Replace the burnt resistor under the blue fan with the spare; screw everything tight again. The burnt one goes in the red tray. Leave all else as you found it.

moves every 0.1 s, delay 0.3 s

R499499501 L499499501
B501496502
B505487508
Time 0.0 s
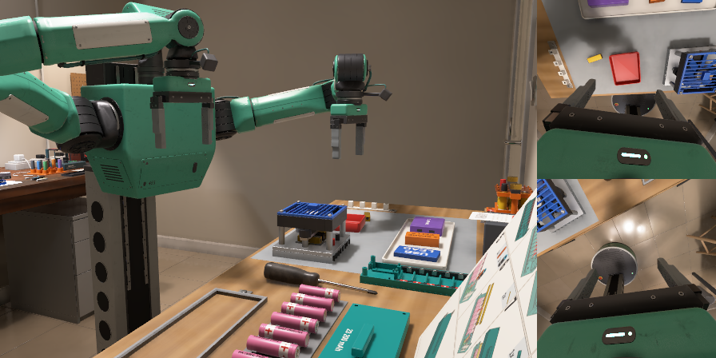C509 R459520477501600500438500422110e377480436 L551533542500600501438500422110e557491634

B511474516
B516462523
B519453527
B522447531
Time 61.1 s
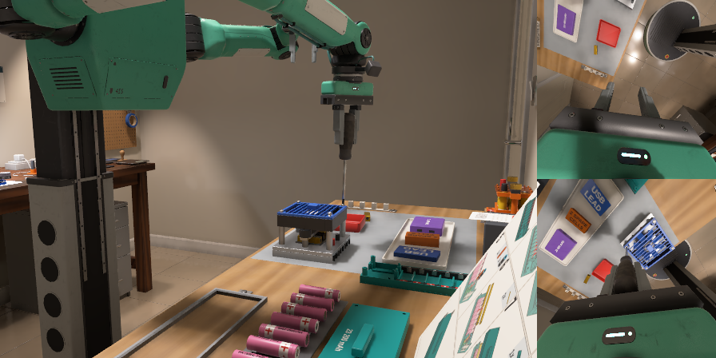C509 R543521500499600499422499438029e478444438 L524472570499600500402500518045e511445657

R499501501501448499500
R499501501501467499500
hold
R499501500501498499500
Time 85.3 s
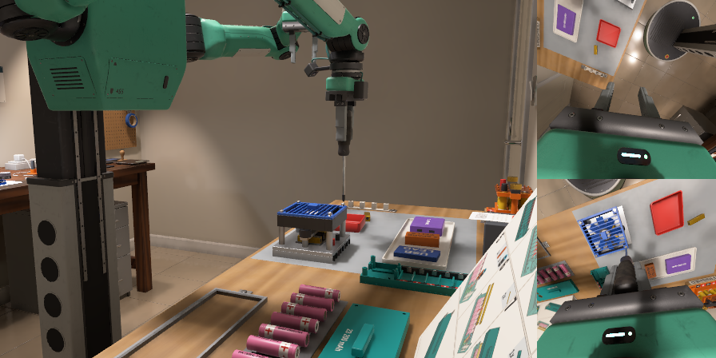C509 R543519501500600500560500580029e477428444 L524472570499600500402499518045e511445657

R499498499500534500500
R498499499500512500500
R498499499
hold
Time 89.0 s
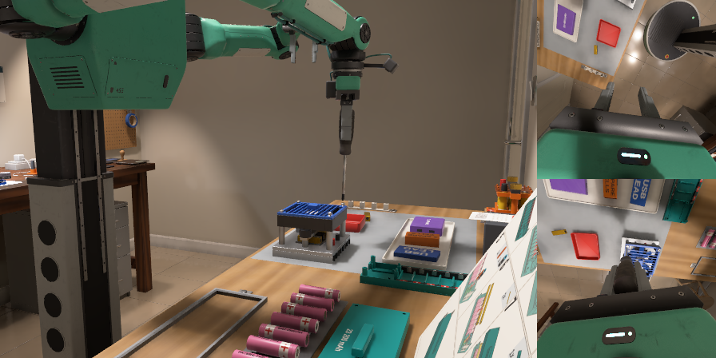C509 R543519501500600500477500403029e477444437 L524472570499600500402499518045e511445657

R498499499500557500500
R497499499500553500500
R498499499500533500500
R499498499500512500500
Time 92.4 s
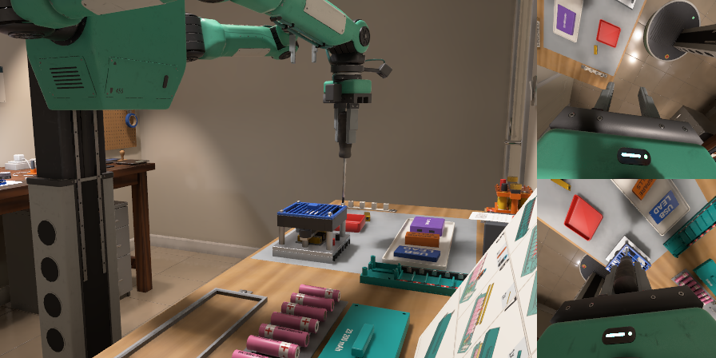C509 R543520500500600501546500411029e477446436 L524472570499600500402499518045e511445657

R498491498499503500500
R496491499499514501500
R493495502500527500500
R490498504500538500500
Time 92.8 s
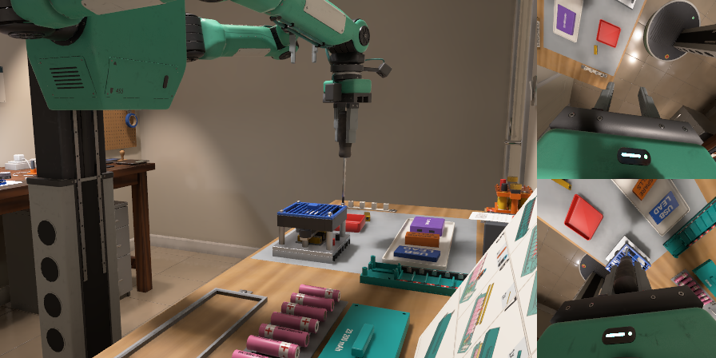C509 R543520500500600500546500411029e477446436 L524472570499600500402499518045e511445657

R488498504500545500500
R488499505499550501500e500491503
R487499505499555501500
R487498505500557500500
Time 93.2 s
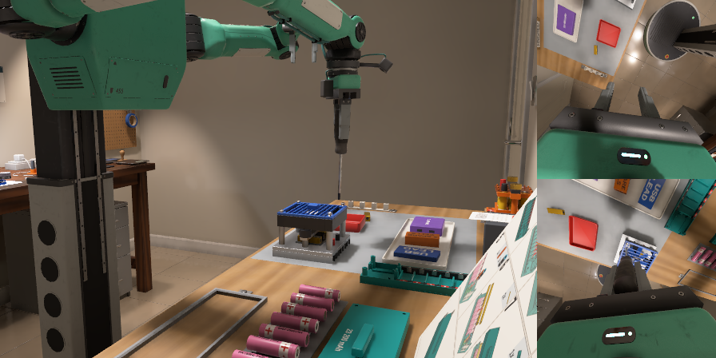C509 R540518501500600500493500400029e476443435 L524472570499600500402499518045e511445657

R486498505500557500500
R486498504500557500500
R487498504499557500500
R486499505499557501500
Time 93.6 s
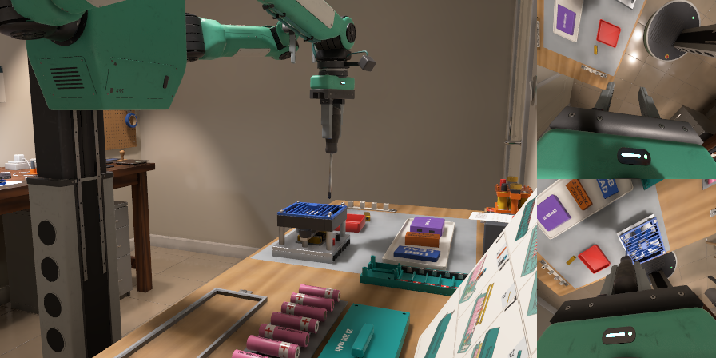C509 R535518504500600500421500439029e476438436 L524472570499600500402499518045e511445657

R486499505500556501500e500488505
R487498505500557500500
R487498505499558500500
R487498505499557500500
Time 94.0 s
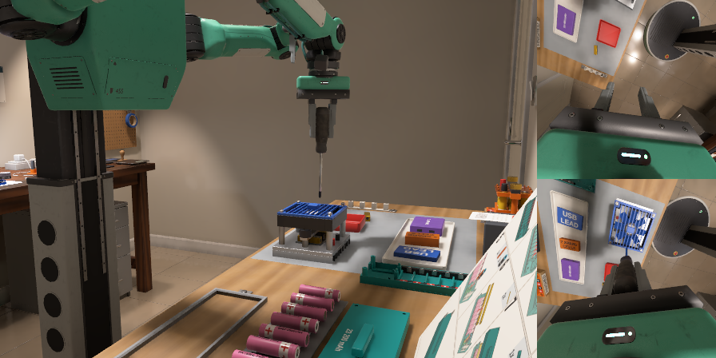C509 R529518506499600500402499519029e475434436 L524472570499600500402499518045e511445657

R486498504499557500500
R487498504499557500500
R487498505499557500500e499484509
R487498504500553500500e499483511
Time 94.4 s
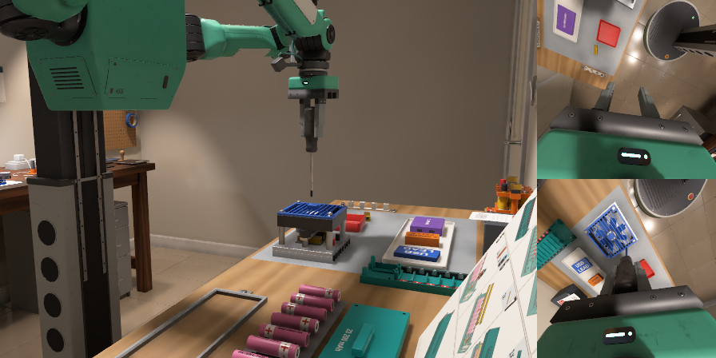C509 R524517508500600500451500587029e474427438 L524472570499600500402499518045e511445657

R488499504500549500500
R490499503500542501500
R492499502499533501500
R495498501499518500500
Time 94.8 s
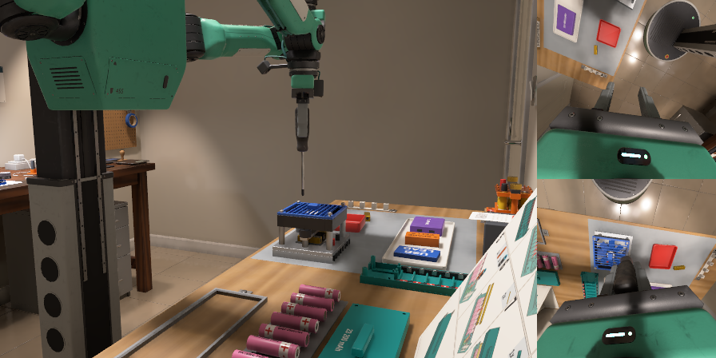C509 R520517510500600500520500598029e474421441 L524472570499600500402499518045e511445657

R497499500500506500500
hold
hold
hold
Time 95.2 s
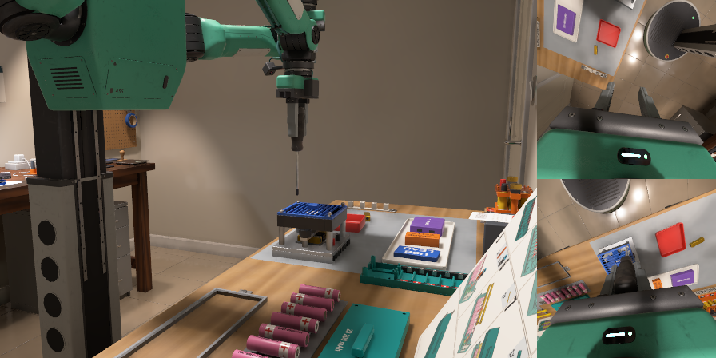C509 R518517511500600500557500582029e473417444 L524472570499600500402499518045e511445657

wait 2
R500504501500502499500
R502508501
R501508500500501500500
R500506500
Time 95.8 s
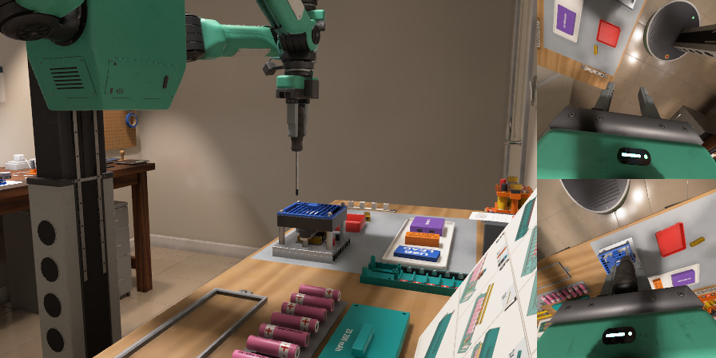C509 R518517511499600500557500582029e473417443 L524472570499600500402499518045e511445657

R499505499
R498505500500496499500
R498505499501477499500
R499505499501456500500
